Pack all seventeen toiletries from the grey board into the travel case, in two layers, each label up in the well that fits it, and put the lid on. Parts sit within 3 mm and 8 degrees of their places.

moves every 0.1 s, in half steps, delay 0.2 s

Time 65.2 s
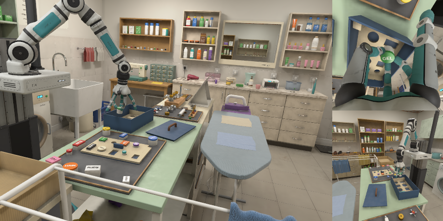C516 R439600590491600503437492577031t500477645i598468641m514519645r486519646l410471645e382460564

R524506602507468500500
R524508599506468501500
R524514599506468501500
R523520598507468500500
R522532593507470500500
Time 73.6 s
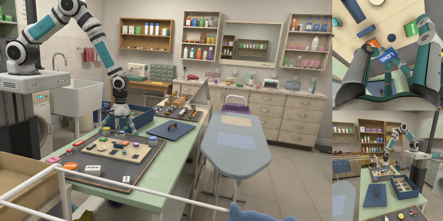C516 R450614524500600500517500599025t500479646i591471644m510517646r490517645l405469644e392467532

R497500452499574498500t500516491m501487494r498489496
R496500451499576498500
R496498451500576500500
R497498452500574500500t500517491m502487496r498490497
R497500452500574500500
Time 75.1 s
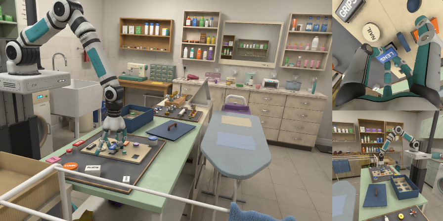C516 R449620493499600500596501472026t500478647i589471645m512515646r488516645l405469644e393475515

R502508499500506503500t500516492m501490496r497491498
R500512500500504503500t500515492m502491496r496492498
R497512500t500514493m502491497r497493498
R497512500m502491497
R497512500m501492497
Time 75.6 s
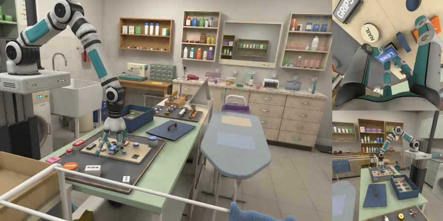C516 R449622493498600500595502470026t500478647i589471644m513515646r486516646l405469644e395476515

R499508498t500513493
R499502498r499493497
hold
Rt500513494m501493498r499493498
Rt500510495m500494498r500495498l496499497
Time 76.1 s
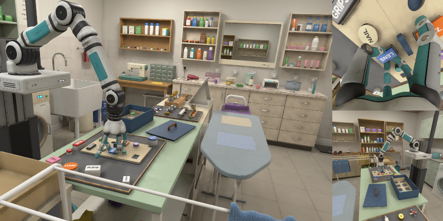C516 R449625493498600500595502470027t500478647i589471644m513516646r486517646l405469644e396478514

Rt500503498m500498499r500498499l499499499
Rt500499500m500499500r499500500l499500500
Rm501500500r499500500
Rr499501500
Rt500500499m501501499r499501500
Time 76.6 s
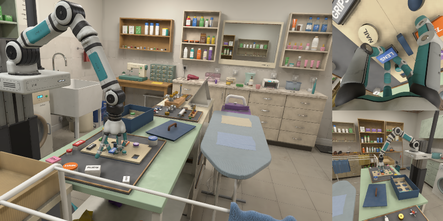C516 R449625493498600500595502470029t500476647i589471645m513517647r486518646l407470645e396478514

Rt500497499i504499498m503503499r497503500l496499498
Rt500493499i510497495m505507499r495507500l492497494
R499494498t500492500i513496493m505508500l489496491
R501472492502498499500t500495501i516495490m503506501l492497494
R507452480502496499500i513495490r499502501l486495489
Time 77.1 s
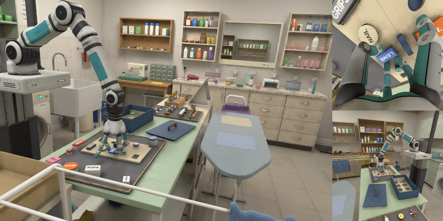C516 R449625493498600500595502470037t500473646i593470643m516520646r484521646l402469642e396478514

R519458451502490499500i509497492
R530480423503486500500t500501500i505498495l493498493
R537494405504484499500
R538498404504482499500i502499498l496499496
R538498407502482499500l498499498
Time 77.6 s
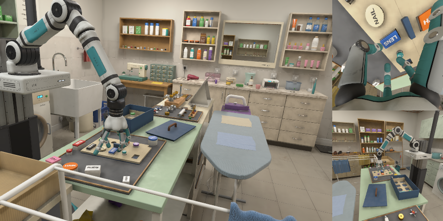C516 R453617484499600501597502476048t500468647i611464631m519526647r481525647l391464633e393477510

R538498407502482499500l495498495
R538498407503482498500l498499498
R538498407502482496500
R534498412500484497500
R535498419502484499500l496499496
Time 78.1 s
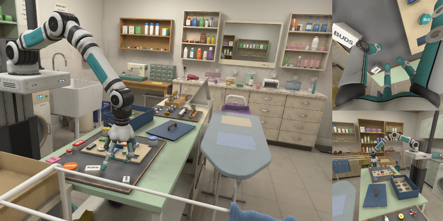C516 R464617458499600505600502493048t500468647i612463629m519526647r481525647l392465633e395493498

R528506434502486499500
R520516450500490497500l497499498
R510512470
R503504490l496499496
R500498500499500498500l497499497
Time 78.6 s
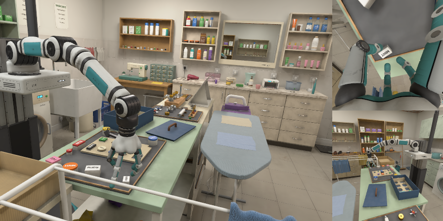C516 R472619439499600507600501506048t500468647i612463629m519526647r481525647l391465633e396516490

hold
Rt500501500m499500500r501499500
R498510501t500505500m497497500r503496500
R498528501t500508500m495494500r505494500
R498534504t500510500m494491500r507492500
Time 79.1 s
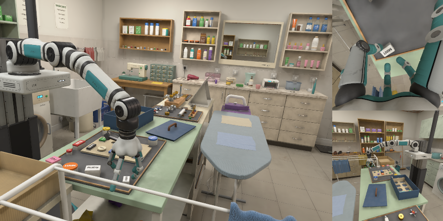C516 R473620437500600507600500507047t500469647i612463629m518526647r481525647l388464630e396519489

R498526504t500506500m494491500r504495500
R498512501t500506500m497495500r504495500
R497504500500498500500t500502499m499499499r501498499
Rt500507496i499501502m497496497r504494497l502501502
Rt500512493i496501503m494491494r506491494l506502505
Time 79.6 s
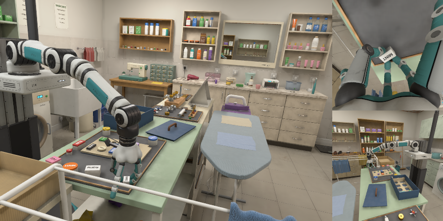C516 R473626437500600507600500507027t500479647i612463629m512517647r488518648l388464630e396526489

R497498502t500515492i494502505m493489493r508489493
Ri494502505r507489493l506502505
R498482517502504499500i494502505m496490495r505489494l506502505
R499462538502510499500i494502505r502489495l506502505
R501456569502516499500i494502504l506502504
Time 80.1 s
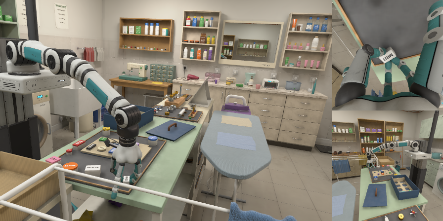C516 R473627438499600507600500507022t500480646i607465634m509516645r491516645l394466635e396527489

R502470596504520499500t500515492i494502504m497489495l506502504
R502484610504522499500i494502504m498489495l507502504
R502488613504524499500i493502504r502489495l507502504
R502492613506524501500i493502504
R502494610507522500500i493502504m499489495r501489495l505501502
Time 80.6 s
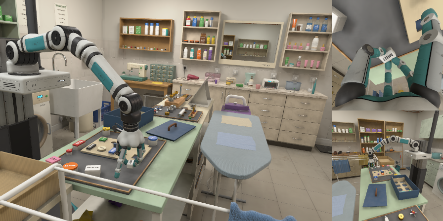C516 R474619460502600509600499491022t500480646i598468640m510516645r491516645l403469641e398504496

R503502595506518501500
R502510573504514499500i496502502l503501502
R499512543503510500500
R496504515
R498498501502500499500m500488496r500488496
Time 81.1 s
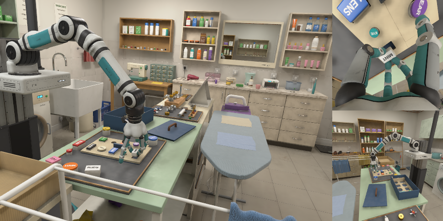C516 R475620485504599512596500473022t500480646i590471645m510516645r491516645l409470645e401493508

hold
R497498500r499488495l499500499
hold
R498502497501500502500t500514493m501490496r498490496
R498506497502500506500t500513493m502491496r497491497l501500500
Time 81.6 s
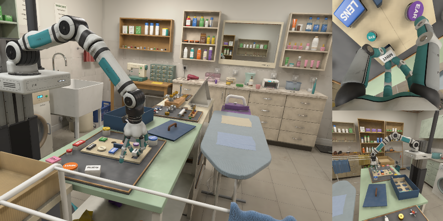C516 R475621485504599513596500473022t500480646i589471645m510515646r490515646l410471645e401493508

R498510497502500506500m503491497
R499512498t500512494r497492498
R497510500m504492498r496492498
R496508501
R498504501
